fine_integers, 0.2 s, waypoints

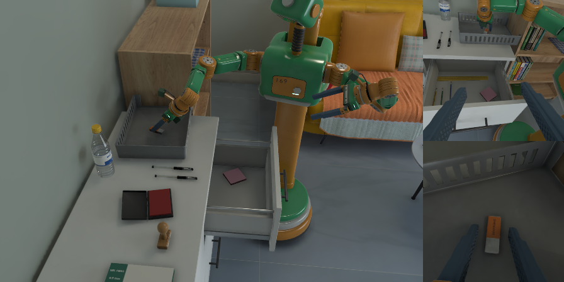R 434 -445 260, -7 -65 -75, -99 10 0, 44. L 375 129 446, -2 -86 -50, -95 -13 27, 80. Camera 1489 176 1136, -73 -27 -62, -35 94 0
43357,-44466,26017,16981,-18823,6300,4393,37462,12876,44619,17515,-13085,7241,8000

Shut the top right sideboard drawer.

43839,-41149,28765,17935,-18011,6948,4393,37427,12954,44620,17509,-13088,7259,8000
